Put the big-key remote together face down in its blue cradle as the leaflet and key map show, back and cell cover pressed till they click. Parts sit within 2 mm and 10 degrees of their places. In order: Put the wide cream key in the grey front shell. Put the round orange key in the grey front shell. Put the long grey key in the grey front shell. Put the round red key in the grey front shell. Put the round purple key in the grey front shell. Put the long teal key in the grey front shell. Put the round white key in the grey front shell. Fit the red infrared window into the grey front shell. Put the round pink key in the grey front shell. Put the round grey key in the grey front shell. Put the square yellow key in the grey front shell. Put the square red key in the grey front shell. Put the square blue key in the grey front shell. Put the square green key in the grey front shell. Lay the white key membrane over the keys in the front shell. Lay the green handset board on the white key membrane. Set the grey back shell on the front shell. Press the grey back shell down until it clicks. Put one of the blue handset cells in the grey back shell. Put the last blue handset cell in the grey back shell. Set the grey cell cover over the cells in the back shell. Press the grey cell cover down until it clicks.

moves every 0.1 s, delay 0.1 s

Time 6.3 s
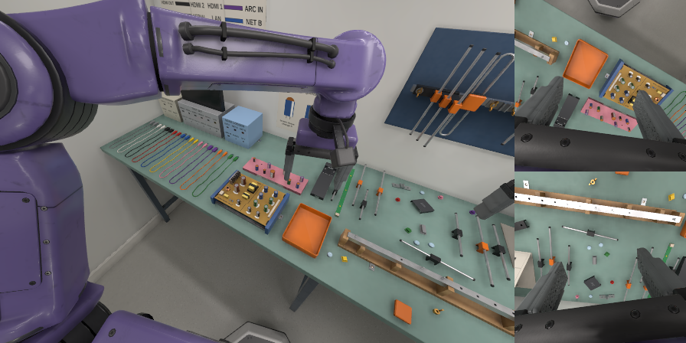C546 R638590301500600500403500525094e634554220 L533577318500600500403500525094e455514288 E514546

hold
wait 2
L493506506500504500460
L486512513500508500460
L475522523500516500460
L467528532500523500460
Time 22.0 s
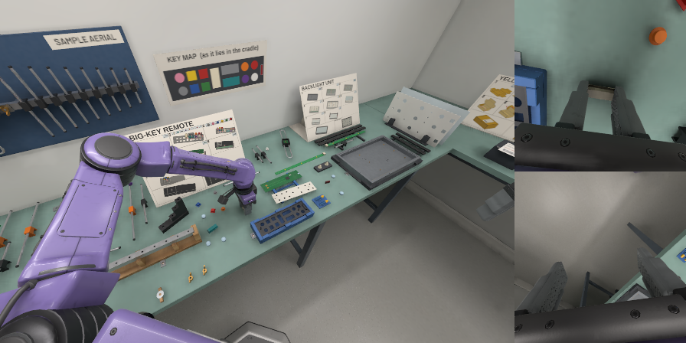C546 R638590300500600500403500525094e633554219 L492663356500600500451500587033e430564321 E514546

L500468500e490486495
L502462498
L515465494
L531475487499501500500
L550485480499502500500e535490504
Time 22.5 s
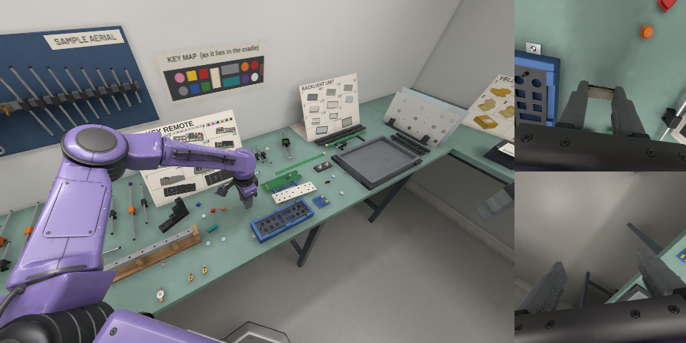C546 R638589300500600500403500525094e634554219 L494651355500600501451500587033e428558319 E514546

L562491476500503500500e544496505
L563500474500503500500e548502505
L558508475500503500500e546506503
L546511480e540509502
L534511485500502499500
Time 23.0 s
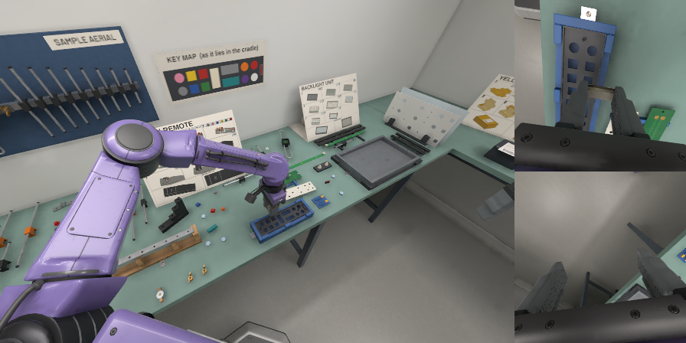C546 R638590300500600500403500525094e633554219 L518650346499600500455500589033e445557321 E514546

L520506492
L509503496
hold
hold
hold
hold
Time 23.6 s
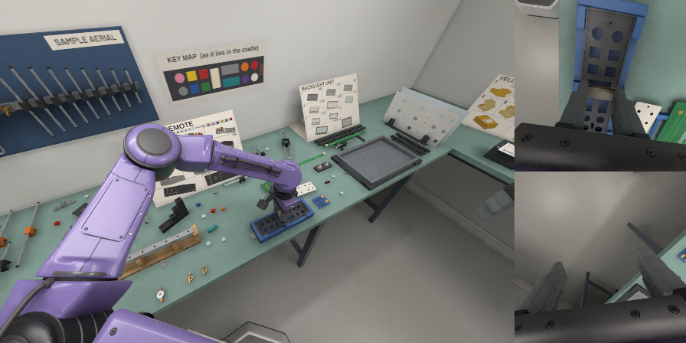C546 R638590300500600500403500525094e633554219 L525652343500600500456500590033e453559321 E514546

L501505500500499500500
L503510501500498500500
L503514501
L502513501500498500500
L501510500
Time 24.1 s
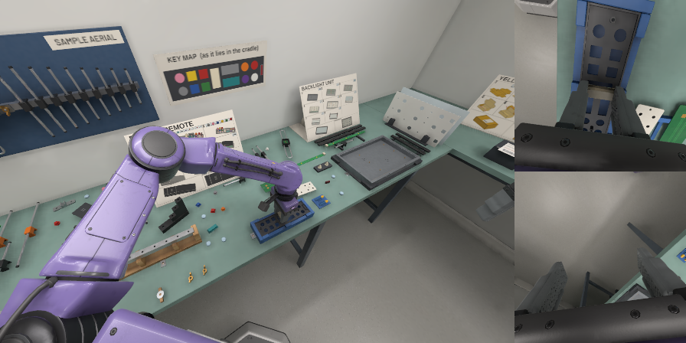C546 R638590300500600500403500525094e634554219 L526654343500600500454500589033e454560321 E514546

L500507500
L500505500
L500504500
L500503500
hold
